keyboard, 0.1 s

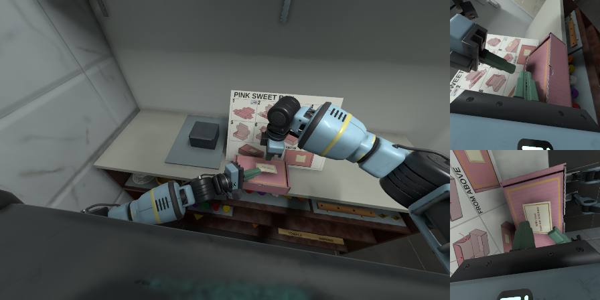R 166 470 377, 1 100 3, -16 4 -99, 0. L 117 491 325, 89 14 42, 1 94 -33, 0. Base. Head 9 49. Camera 1419, 0 75 66, 100 0 0

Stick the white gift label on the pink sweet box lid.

R> a1 f6 w1
